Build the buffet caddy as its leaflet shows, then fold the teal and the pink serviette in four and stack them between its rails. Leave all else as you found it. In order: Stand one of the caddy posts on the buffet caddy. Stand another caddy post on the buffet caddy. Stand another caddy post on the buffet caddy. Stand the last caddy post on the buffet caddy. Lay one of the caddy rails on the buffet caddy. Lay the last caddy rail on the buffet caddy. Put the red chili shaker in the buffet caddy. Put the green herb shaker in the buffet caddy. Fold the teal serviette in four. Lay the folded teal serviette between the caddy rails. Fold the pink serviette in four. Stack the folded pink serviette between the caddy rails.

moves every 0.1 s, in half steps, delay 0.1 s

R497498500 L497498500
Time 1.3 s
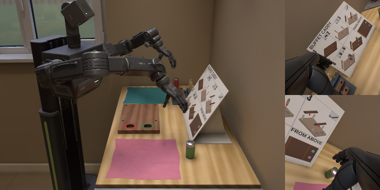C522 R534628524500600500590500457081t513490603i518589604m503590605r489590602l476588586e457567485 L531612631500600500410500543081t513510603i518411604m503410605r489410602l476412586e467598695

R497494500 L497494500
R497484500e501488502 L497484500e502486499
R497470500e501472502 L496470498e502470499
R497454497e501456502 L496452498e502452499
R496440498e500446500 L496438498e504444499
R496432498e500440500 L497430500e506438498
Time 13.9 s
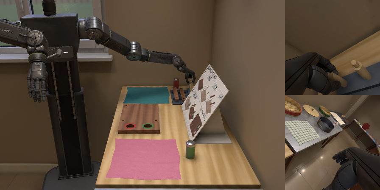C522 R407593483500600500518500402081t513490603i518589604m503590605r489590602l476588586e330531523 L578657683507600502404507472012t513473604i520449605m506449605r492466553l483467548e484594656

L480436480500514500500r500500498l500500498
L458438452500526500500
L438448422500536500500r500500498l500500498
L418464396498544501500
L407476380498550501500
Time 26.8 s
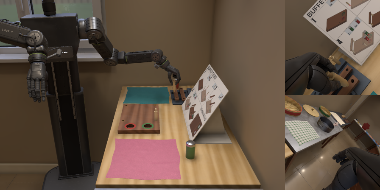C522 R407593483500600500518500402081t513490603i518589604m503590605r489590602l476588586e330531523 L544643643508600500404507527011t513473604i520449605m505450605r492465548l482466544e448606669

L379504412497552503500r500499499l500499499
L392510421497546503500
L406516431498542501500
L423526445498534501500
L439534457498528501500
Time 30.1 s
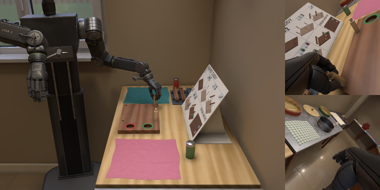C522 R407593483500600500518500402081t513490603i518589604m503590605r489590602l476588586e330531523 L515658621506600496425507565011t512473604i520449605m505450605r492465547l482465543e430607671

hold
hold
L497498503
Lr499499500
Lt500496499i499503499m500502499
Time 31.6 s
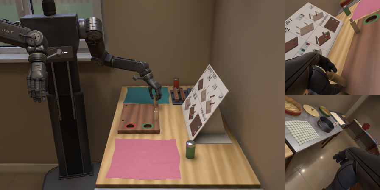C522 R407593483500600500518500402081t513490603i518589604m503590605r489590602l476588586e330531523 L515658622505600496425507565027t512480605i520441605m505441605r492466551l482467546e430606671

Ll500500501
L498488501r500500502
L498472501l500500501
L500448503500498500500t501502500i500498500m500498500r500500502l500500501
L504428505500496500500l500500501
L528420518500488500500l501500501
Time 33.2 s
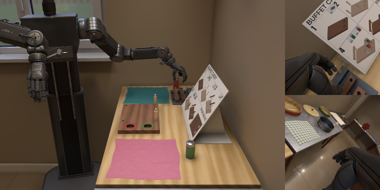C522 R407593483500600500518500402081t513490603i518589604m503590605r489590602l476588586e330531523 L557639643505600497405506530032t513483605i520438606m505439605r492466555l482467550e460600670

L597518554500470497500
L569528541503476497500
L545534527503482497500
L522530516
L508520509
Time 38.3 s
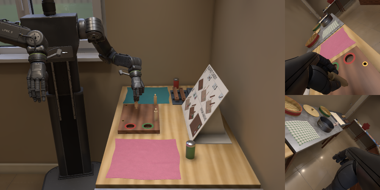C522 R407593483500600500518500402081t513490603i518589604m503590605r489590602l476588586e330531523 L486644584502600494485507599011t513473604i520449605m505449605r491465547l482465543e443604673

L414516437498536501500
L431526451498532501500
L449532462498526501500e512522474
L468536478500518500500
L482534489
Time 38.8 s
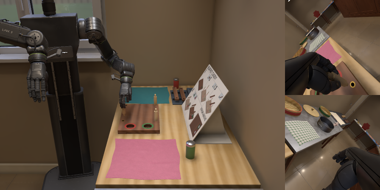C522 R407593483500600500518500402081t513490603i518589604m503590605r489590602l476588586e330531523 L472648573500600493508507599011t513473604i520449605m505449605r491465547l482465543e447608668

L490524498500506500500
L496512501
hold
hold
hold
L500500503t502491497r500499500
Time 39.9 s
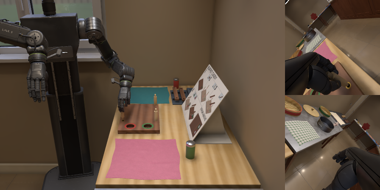C522 R407593483500600500518500402081t513490603i518589604m503590605r489590602l476588586e330531523 L470653573500600493511507599011t514473604i520449605m505450605r491464547l482464543e447609667

L498506501
L498506501
L498506501
L498508501
L498510501
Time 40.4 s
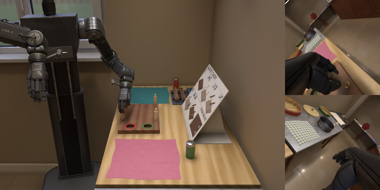C522 R407593483500600500518500402081t513490603i518589604m503590605r489590602l476588586e330531523 L470654573500600493511507599011t514473604i520449605m505450605r491464547l482464543e446609667

L498512501
L498514501
L498514501
L497514503
L497514503
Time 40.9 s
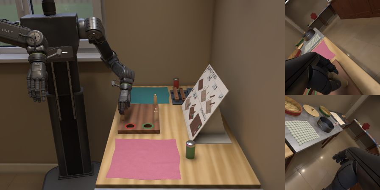C522 R407593483500600500518500402081t513490603i518589604m503590605r489590602l476588586e330531523 L471657573500600493511507599011t514473604i520449605m505450605r491464547l482464543e446609667

hold
L500508503t500492498
L498498501
hold
L498494501
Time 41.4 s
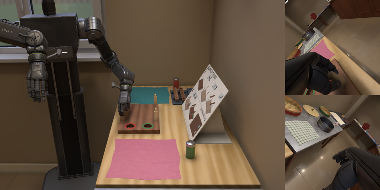C522 R407593483500600500518500402081t513490603i518589604m503590605r489590602l476588586e330531523 L470659573500600493511507599011t513473604i520449605m505450605r491464547l482464543e446609666

hold
hold
hold
Lt500495499i499503499m500502499
Lt500499500i500501500m500501500
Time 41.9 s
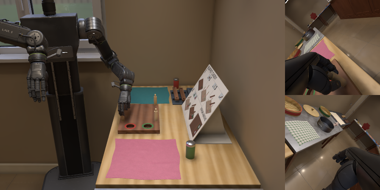C522 R407593483500600500518500402081t513490603i518589604m503590605r489590602l476588586e330531523 L470658573500600493511507599011t513473604i520449605m505450605r491464547l482464543e446609667

Lt500501500i500499500m500499500
Lt500501500i500498500m500498500
Lt500502500i500497500m500497500
Lt500503500i500497500m500497500
Lt500506500i500494500m500493500r500500501l500501501
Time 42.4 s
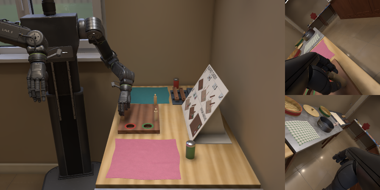C522 R407593483500600500518500402081t513490603i518589604m503590605r489590602l476588586e330531523 L470658573500600493511507599017t513476605i521445606m505447605r491464547l482464543e446609667

Lr500500503l500502504
Lr500501503l500501503
Lr500502505l501501505
Lr500501503
Lr500500503
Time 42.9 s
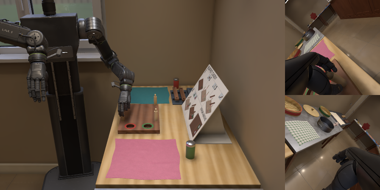C522 R407593483500600500518500402081t513490603i518589604m503590605r489590602l476588586e330531523 L470658573500600493511507599027t513481605i521441606m505441605r491466552l482466547e446609667

L498492501i499500500r500500502l500501502
L500476503l500500501
L500456503500498500500t500502500i500498500m500498500l500500501
L502432506500496500500r500500501
L514424519500488500500m500498500
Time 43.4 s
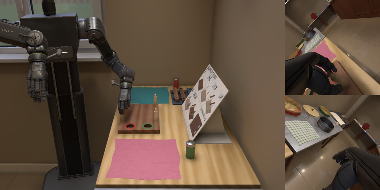C522 R407593483500600500518500402081t513490603i518589604m503590605r489590602l476588586e330531523 L471654573500600493511507599029t513482605i520440606m505440605r491466554l482467550e446609667

L540426547500478500500r500501501
L567442574498466501500e474460543
L589458597498458501500e464454547
L601474611500454500500e458454544
L608484619500452500500e463458537
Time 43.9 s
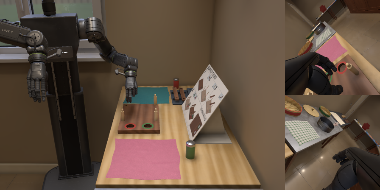C522 R407593483500600500518500402081t513490603i518589604m503590605r489590602l476588586e330531523 L481642585500600493492507599032t513483605i520439606m505438605r492467555l482467550e444602673

L609492620502452499500e468464530
L610494622502452499500e476472521
L610496622502452499500e481484511
L612496620502452499500e483508496
L612496620502452499500e494516490
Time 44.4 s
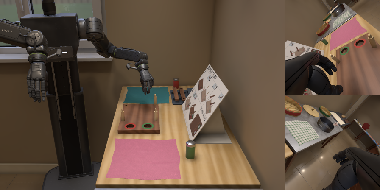C522 R407593483500600500518500402081t513490603i518589604m503590605r489590602l476588586e330531523 L503640608502600493461507592032t513483605i520439606m505438605r492467556l482467550e438595679

L615496618502450499500
L618496612502450499500
L624496604500450497500
L632496592500452497500e563522475
L640494580502452499500e578524465
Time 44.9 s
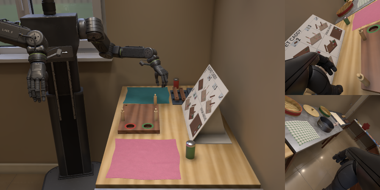C522 R407593483500600500518500402081t513490603i518589604m503590605r489590602l476588586e330531523 L527640629504600494433507574032t513483605i520439606m505438605r492467555l482467550e442597678

L646494562502452499500
L652492541502450499500
L651494523502452499500
L647498511502454499500
L632506503503458497500
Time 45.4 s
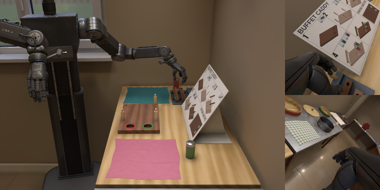C522 R407593483500600500518500402081t513490603i518589604m503590605r489590602l476588586e330531523 L556639639504600496413506550032t513483605i520439606m505438605r492467555l482467550e460599670

L611518500502464496500
L581530499502470496500
L551538501502478496500
L525536502502486499500
L510524502502492499500
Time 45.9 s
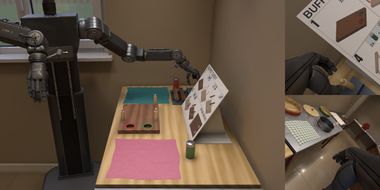C522 R407593483500600500518500402081t513490603i518589604m503590605r489590602l476588586e330531523 L575644639506600497405506530032t513483605i520439606m505438605r492467555l482467550e477598660

hold
hold
hold
hold
L498514501t500497500i500502500m500502500
L499532498500500497500t500492499i499505499m500504499r500499499l500500499
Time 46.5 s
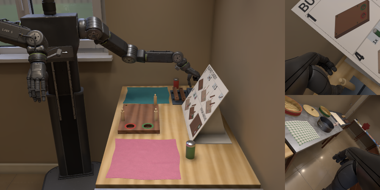C522 R407593483500600500518500402081t513490603i518589604m503590605r489590602l476588586e330531523 L576646639506600498404506528032t513483605i520439606m505438605r492467555l482467550e478599658

L499548498t500497500i500502500m500502500r500499500l500501500
L499554498t500501500
L498548501r500500501
L498540501t500498500i500503500m500503500
L498524501t500495500i500506500m500505500
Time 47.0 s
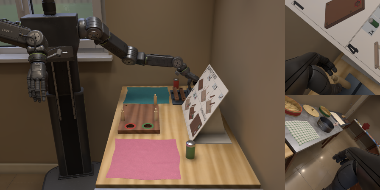C522 R407593483500600500518500402081t513490603i518589604m503590605r489590602l476588586e330531523 L577655639507600498404507528027t513480604i520441606m505441605r492466555l482468550e478601655

Li500506500m500505500l501499500
Lt500496500i500506500m500505500
Lt500496500i500506500m500505500
Lt500496500i500506500m500505500
Lt500501500i500502500m500506500
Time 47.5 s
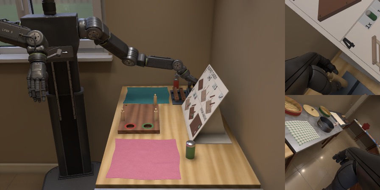C522 R407593483500600500518500402081t513490603i518589604m503590605r489590602l476588586e330531523 L577658639507600498404507528014t513475605i520449606m505448606r492466556l482467550e479602653

Lt500496499i499503499m500502499r500500499
Lt501490497i499504498m500503498r500500497l500500498
Lt501491498i499503499m500501499
L497496503m500502499l500500498
L497484503i499503499r500500498l500500498
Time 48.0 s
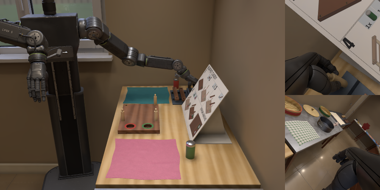C522 R407593483500600500518500402081t513490603i518589604m503590605r489590602l476588586e330531523 L577658639507600498404507528012t513474604i520451606m506449606r492466554l482467548e479602653

L496468501500502500500t500494498r500500498
L486448499500508500500
L468434496500516500500t500493498m499503498r500500498l500500498
L431438491500526500500r500500498
L396448487500538500500t501492498i499504498l500499498
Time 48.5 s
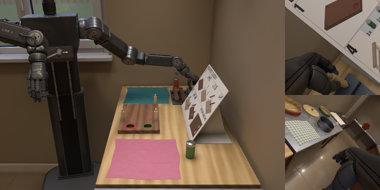C522 R407593483500600500518500402081t513490603i518589604m503590605r489590602l476588586e330531523 L575652638507600498405507531012t513474604i520450606m505449605r492466551l482467546e477601657

L362464481500546500500i499505498m500504498r500499498
L343476480498552501500t501491498l500499499
L333486478498554501500r500499498l500499499
L332492476498556501500l500499499
L332494476498558504500
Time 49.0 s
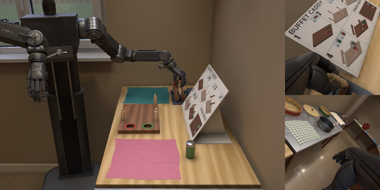C522 R407593483500600500518500402081t513490603i518589604m503590605r489590602l476588586e330531523 L550644635507600497418508557011t513474604i520451605m505449605r492465548l482465544e458601670

L332496476498558504500
L329496476498558504500
L329498476497556503500m500503499r500499499
L329498476497556503500
L333498475498556501500e411434537
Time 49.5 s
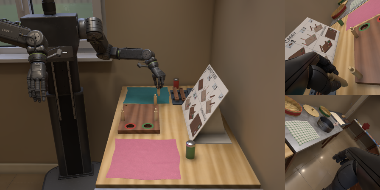C522 R407593483500600500518500402081t513490603i518589604m503590605r489590602l476588586e330531523 L517643630505600495446507584011t513474604i520451605m505449605r492465548l482465543e435598678

L340502477498554501500e424424537
L350506479498550504500e426438524
L365512482498544504500e428468502
L382516483498540504500e431492488
L403526486498534501500e449498486
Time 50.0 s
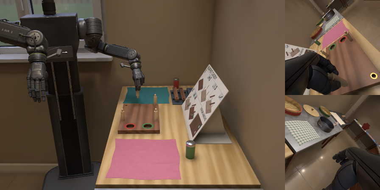C522 R407593483500600500518500402081t513490603i518589604m503590605r489590602l476588586e330531523 L487644625503600494478506597011t513474604i520451605m505449605r492464547l482465543e418588682

L426534490498530501500
L452538494498520501500
L475536498500514503500e502504499
L490526501e508502501
Le508498503
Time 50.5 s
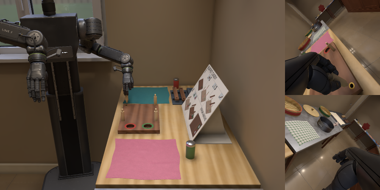C522 R407593483500600500518500402081t513490603i518589604m503590605r489590602l476588586e330531523 L473650623501600493496507600011t513474604i520451605m505449605r492464547l482465543e410588680

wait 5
L500500503
hold
hold
hold
L498502501
